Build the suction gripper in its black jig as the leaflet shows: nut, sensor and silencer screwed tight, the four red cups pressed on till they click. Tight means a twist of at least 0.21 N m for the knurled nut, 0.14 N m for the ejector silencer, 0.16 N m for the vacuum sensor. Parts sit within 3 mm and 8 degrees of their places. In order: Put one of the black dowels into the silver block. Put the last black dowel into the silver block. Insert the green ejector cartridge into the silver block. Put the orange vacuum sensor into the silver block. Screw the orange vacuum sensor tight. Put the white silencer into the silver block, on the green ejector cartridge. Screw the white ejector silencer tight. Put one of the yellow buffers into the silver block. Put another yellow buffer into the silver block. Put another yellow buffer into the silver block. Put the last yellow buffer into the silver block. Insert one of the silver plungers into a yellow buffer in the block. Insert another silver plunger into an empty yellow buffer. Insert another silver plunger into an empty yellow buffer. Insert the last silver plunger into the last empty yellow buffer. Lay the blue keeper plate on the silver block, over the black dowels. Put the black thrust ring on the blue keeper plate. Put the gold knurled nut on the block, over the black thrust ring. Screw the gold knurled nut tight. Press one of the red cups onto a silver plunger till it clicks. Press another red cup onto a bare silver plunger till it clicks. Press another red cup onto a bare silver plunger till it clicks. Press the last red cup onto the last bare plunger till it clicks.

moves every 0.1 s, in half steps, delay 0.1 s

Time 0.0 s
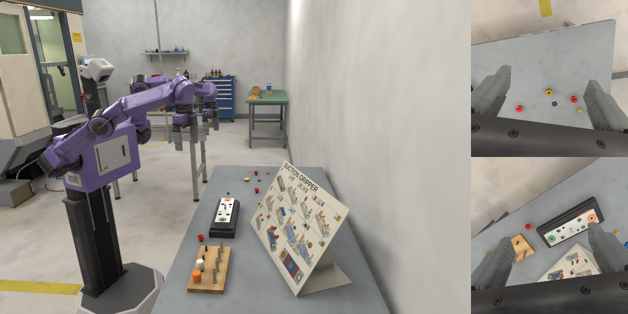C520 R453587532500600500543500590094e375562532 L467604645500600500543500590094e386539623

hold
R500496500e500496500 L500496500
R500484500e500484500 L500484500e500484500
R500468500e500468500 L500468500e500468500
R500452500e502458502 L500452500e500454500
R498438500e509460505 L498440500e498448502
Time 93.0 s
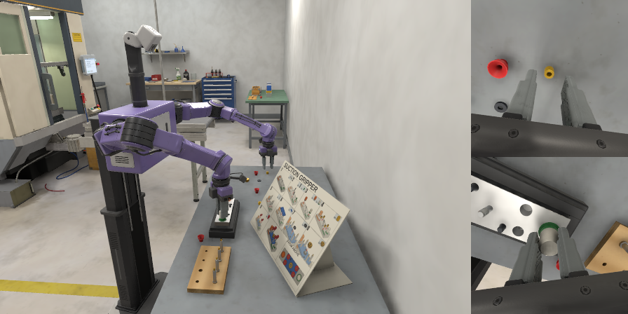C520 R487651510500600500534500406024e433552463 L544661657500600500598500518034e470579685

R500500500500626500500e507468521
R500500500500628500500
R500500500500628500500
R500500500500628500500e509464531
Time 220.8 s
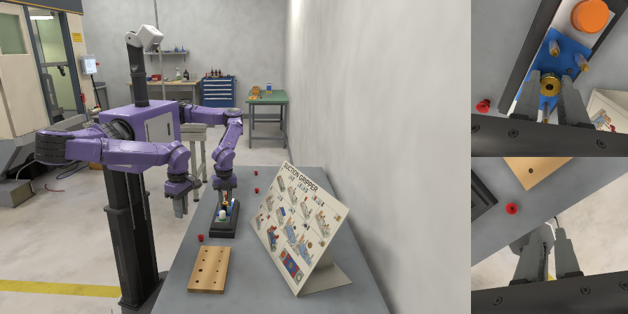C520 R454633480500600500454500411018e380557445 L489651530500600500600500501025e497580612

L500500502500630502500
L500500502500630500500e497536505
L500500502500630500500
L500500500500630500500e494534503
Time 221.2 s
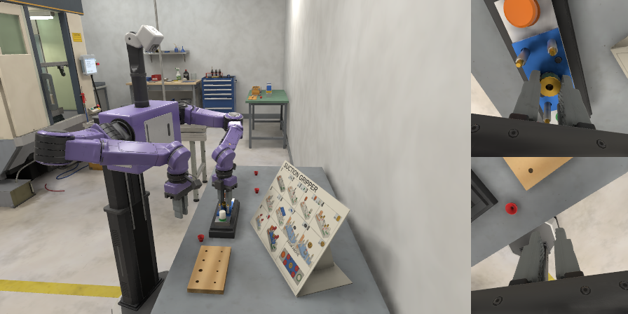C520 R454633480500600500454500411018e380558445 L488651530500600500570500429025e497586613

L500500500500630500500
L500500500500630500500e494530503
L500500500500630500500
L500500500500630500500e492532503
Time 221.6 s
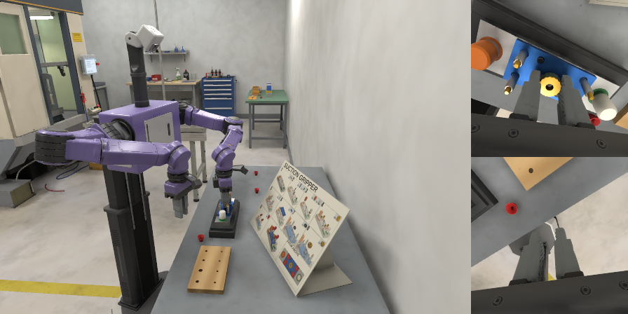C520 R454632480500600500454500411018e380558445 L488651530500600500498500400025e496591614

L500500500500630500500
L500500500500630502500e492530501
L500500500500630502500
L500500500500630500500e492526501
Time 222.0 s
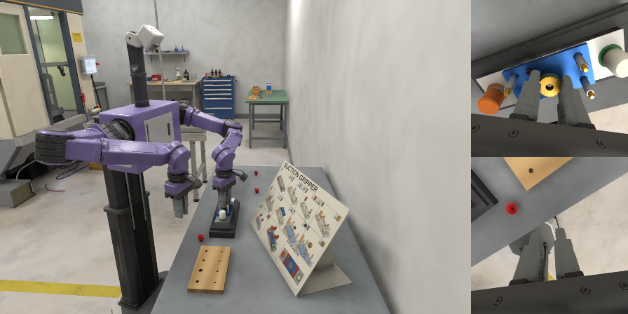C520 R454633480500600500454500411018e380558445 L489651530500600500427500432025e495595614

L500500500498630500500e490528501
L500500500498630502500
L500500500498624502500e490526500
L500500500500586502500
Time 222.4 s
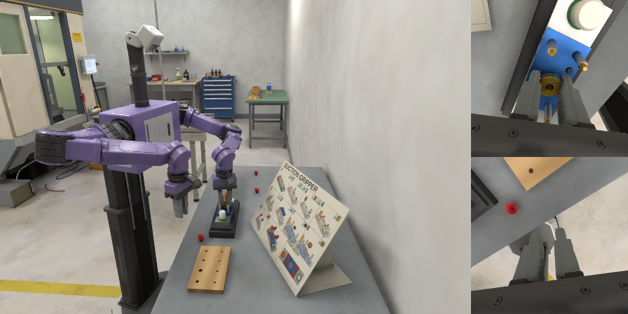C520 R454633480500600500454500411018e380558445 L489651531500600500400500505025e493599614

L500500500500544502500
hold
hold
hold
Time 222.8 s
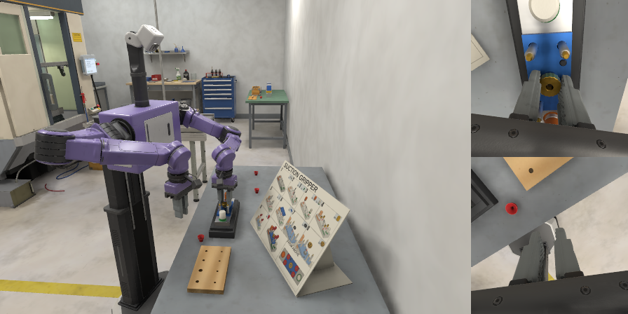C520 R454633480500600500454500411018e380558445 L489651530500600500406500533025e493601614

L500500500500500500510
L500500500500500500509
hold
hold
